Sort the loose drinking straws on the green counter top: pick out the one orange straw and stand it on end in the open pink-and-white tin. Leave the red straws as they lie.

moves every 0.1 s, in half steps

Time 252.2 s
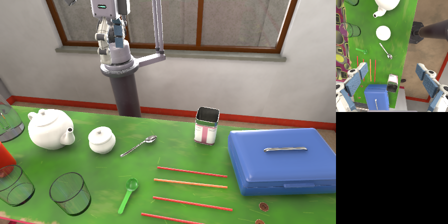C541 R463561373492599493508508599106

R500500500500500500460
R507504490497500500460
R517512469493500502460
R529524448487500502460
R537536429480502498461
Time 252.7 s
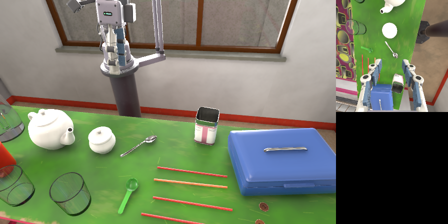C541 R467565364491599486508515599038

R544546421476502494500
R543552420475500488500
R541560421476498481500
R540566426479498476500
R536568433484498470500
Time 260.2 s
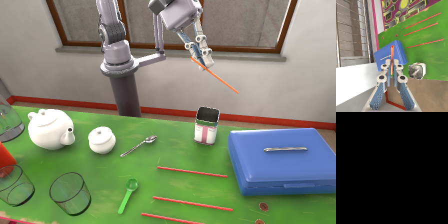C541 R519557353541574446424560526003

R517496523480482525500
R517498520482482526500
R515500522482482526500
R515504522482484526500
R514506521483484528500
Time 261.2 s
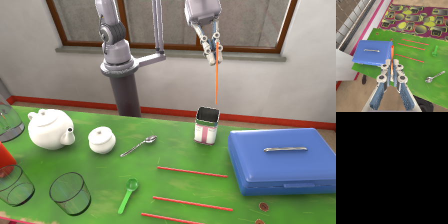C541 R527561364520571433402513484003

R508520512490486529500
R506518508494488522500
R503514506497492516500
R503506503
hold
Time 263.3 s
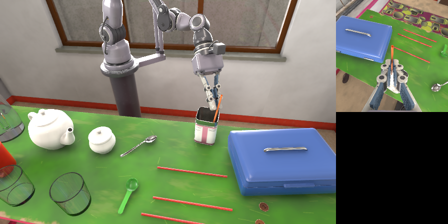C541 R531596362515571431403498476003

R500502500500500500534
hold
hold
hold
hold
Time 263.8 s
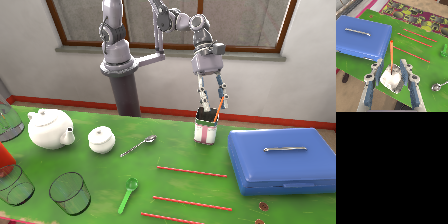C541 R531596362515571431403498476040

R496492513
R492482533
R489466554
R486448566
R486444560
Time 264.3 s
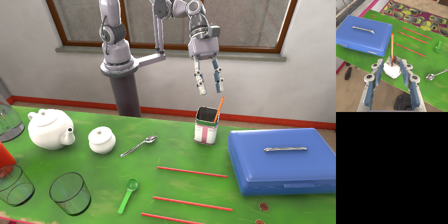C541 R529587374515571431403498476040

R488450546
R493466526
R498484509
hold
R500500500
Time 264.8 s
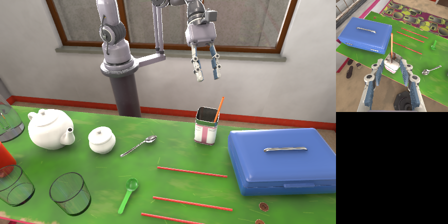C541 R528581379515571431403498476040

hold
hold
hold
hold
hold
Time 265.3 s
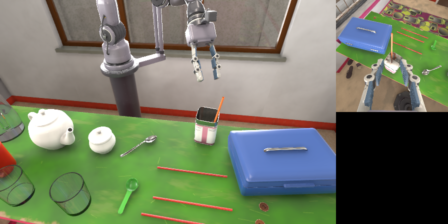C541 R527581379515571431403498476040

hold
hold
hold
hold
hold
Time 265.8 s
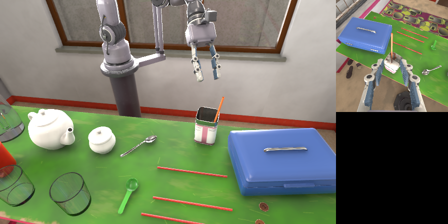C541 R527581379515571431403498476040

done
